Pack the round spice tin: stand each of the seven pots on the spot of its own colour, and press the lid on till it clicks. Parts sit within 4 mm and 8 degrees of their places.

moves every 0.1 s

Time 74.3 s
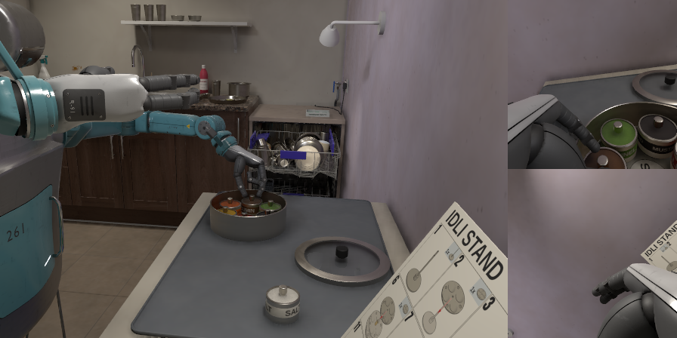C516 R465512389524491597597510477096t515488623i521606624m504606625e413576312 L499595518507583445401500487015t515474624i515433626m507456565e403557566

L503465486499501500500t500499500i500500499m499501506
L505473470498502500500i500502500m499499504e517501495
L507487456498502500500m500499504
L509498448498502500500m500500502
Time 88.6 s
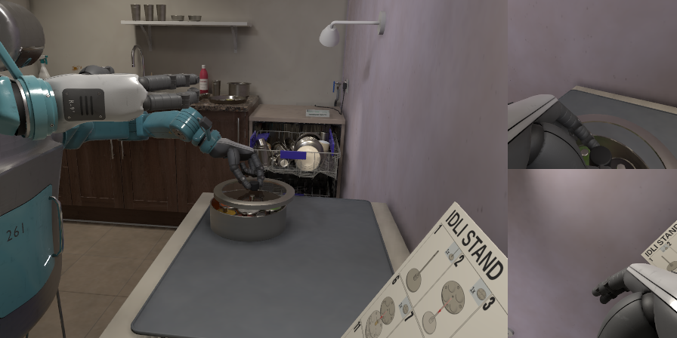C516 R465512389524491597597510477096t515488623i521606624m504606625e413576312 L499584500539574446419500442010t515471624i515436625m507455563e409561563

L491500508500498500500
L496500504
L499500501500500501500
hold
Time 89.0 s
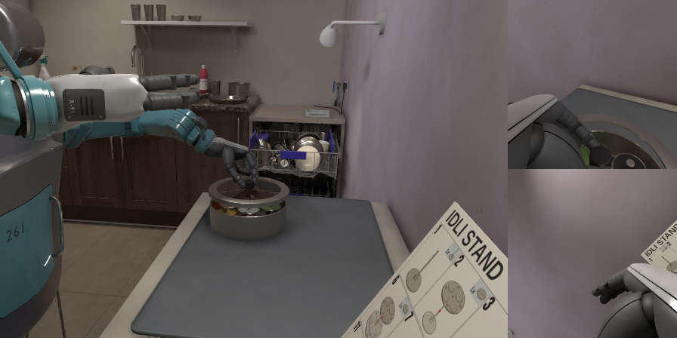C516 R465512389524491597597510477096t515488623i521606624m504606625e413576312 L497584503540574446420500440010t515471624i515436625m507455563e406559565

hold
L500508500
L499516500
L499517500
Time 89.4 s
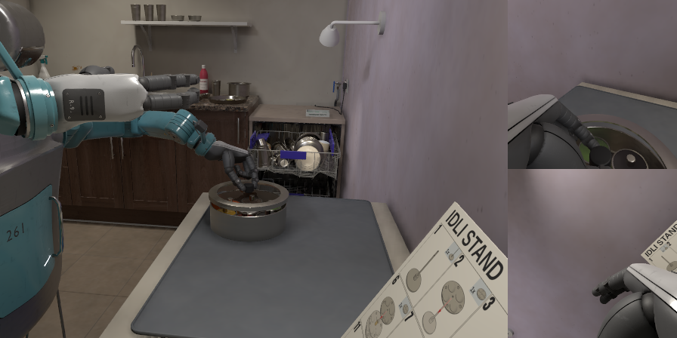C516 R465512389524491597597510477096t515488623i521606624m504606625e413575312 L497588503539575446419500441010t515471624i515436625m507455563e406560565

L500513500
L500510500
L500506500
L500503500
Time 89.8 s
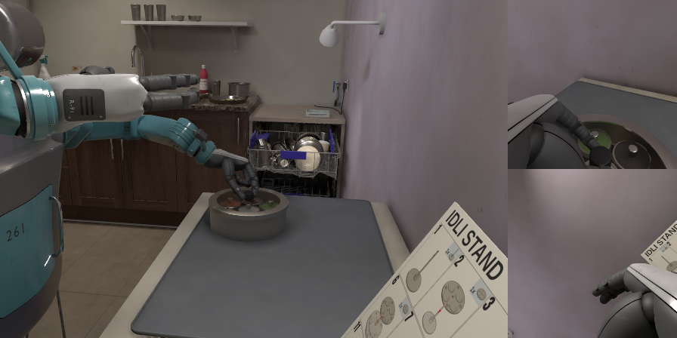C516 R465512389524491597597510477096t515488623i521606624m504606625e413575312 L497592502539575446419500441010t515471624i515436625m507455563e405561565

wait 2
L500501500
L500503500
L500505500
L500507500
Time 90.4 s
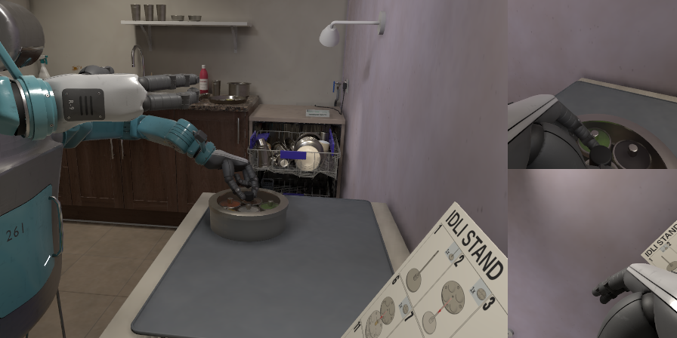C516 R465512389524491597597510477096t515488623i521606624m504606625e413575312 L497592503540574446419500441010t516471624i516436625m507455563e405561565

L500509500
L500511500
L500513500
L500515499
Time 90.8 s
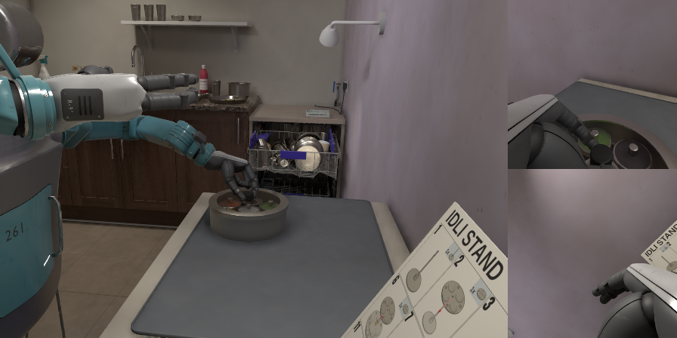C516 R465512389524491597597510477096t515488623i521606624m504606625e413576312 L497593503541574446419501441010t518471624i516436625m507455563e405561565

L500517499
L500519499
L501521499
L501523499
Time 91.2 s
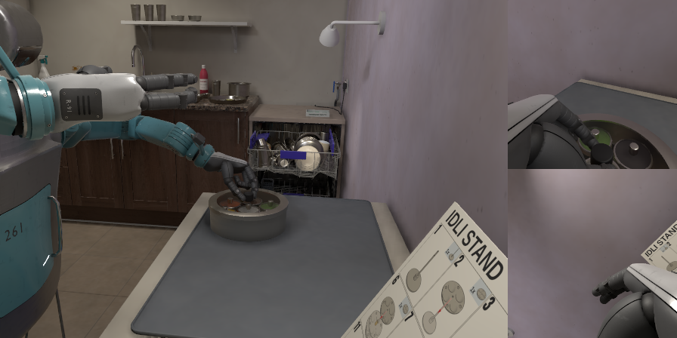C516 R465512389524491597597510477096t515488623i521606624m504606625e413576312 L497593503541573446419502441010t519471624i517437625m507455563e404561565

L501501499500500502500
hold
R502500501 L502502499
hold
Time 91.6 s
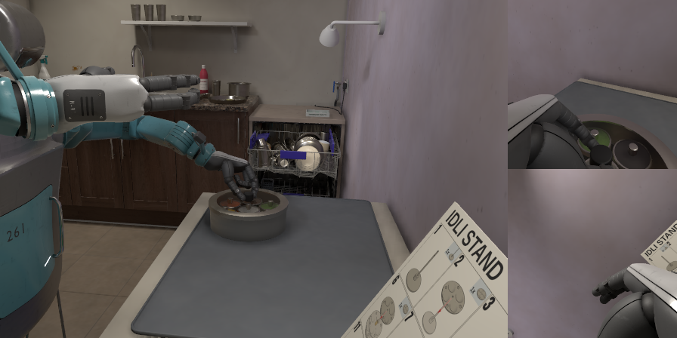C516 R465512389524491597597510477096t515488623i521606624m504606625e413576312 L497593503540573445419501442010t517471624i516436625m507455563e404561565

hold
hold
L500500499500499502500
L500498499
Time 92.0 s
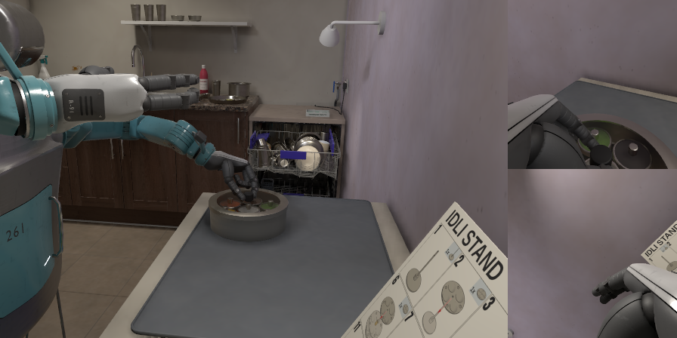C516 R465512389524491597597510477096t515488623i521606624m504606625e413576312 L497593503540574446419500441010t517471624i516436625m507455563e405561565

L500498499
hold
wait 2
L500501499500499501500t502488497i502511497
L500502499t501496499i501504499
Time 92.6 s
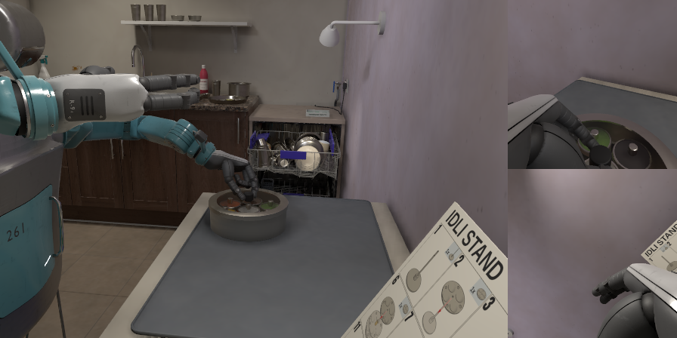C516 R465512389524491597597510477096t515488623i521606624m504606625e413575312 L497593502539574446420499440010t516471624i515436625m507455563e405561565

Lt500501500i500499500
L500499500500500501500
L499491501t500501500
L497481504t500501500i500499500
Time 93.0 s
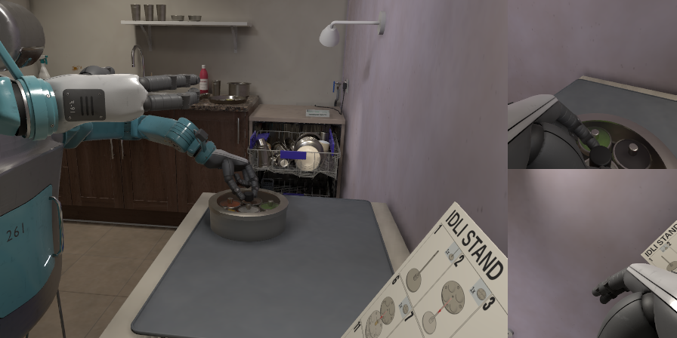C516 R465512389524491597597510477096t515488623i521606624m504606625e413576312 L497591502539575446420498440013t516472625i515434625m507455563e406561565

L494472509t500505500i500496500m500500501
L490466514t500511500i500489500m500501505
L485467520t500515500i500485500m500501506
L481472525i500489500m499500506
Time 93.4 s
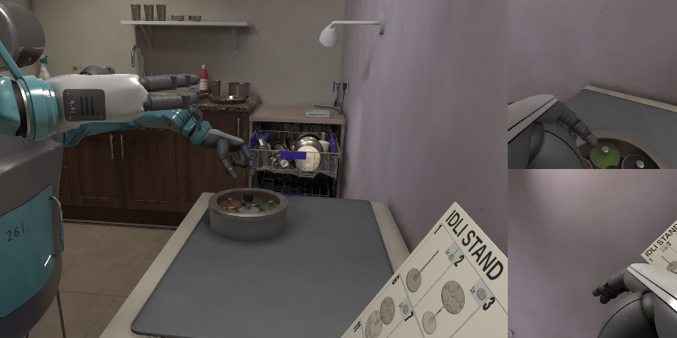C516 R465512389524491597597510477096t515488623i521606624m504606625e413576312 L493580507539575446420498440023t516479625i515426625m507456566e399553567

L480477526m499500506
L482482523m500500505
L487488517
L492492512m500500502
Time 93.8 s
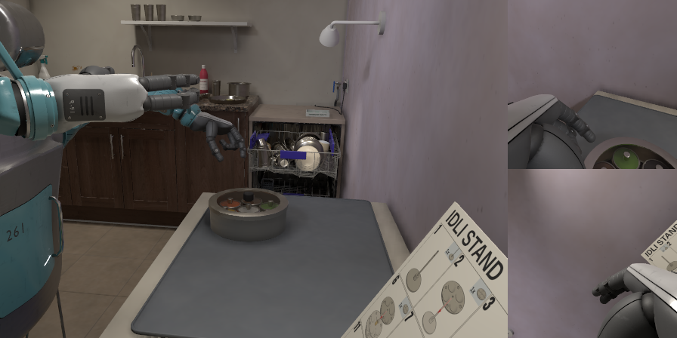C516 R465512389524491597597510477096t515488623i521606624m504606625e413576312 L485571518539575446420498440036t516488625i515418625m506456573e385541568

L496496506
hold
hold
hold
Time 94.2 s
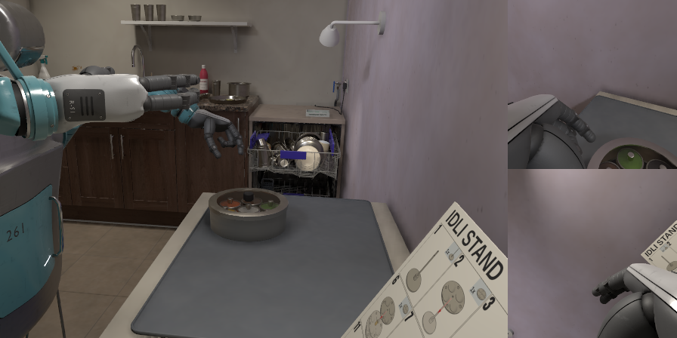C516 R465512389524491597597510477096t515488623i521606624m504606625e413576312 L484569519539575446420498440036t516489624i515418625m506456574e383539568

hold
hold
hold
hold
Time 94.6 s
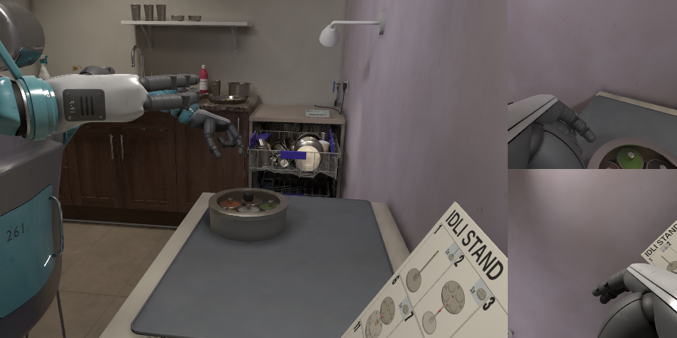C516 R465512389524491597597510477096t515488623i521606624m504606625e413576312 L484570519539575446420498440036t516489624i515418625m506456574e383539568

hold
hold
hold
hold
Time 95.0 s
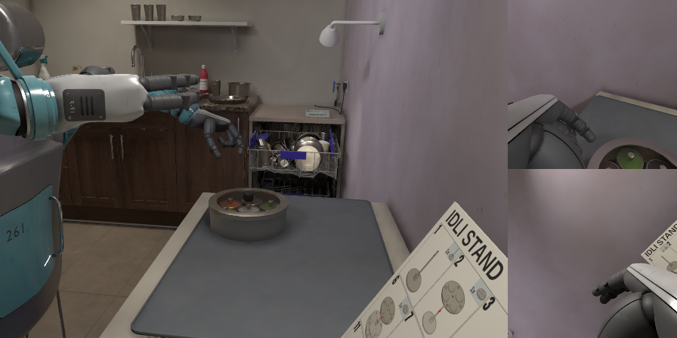C516 R465512389524491597597510477096t515488623i521606624m504606625e413576312 L484570519539575446420498440036t516489624i515418625m506456574e383539568

done
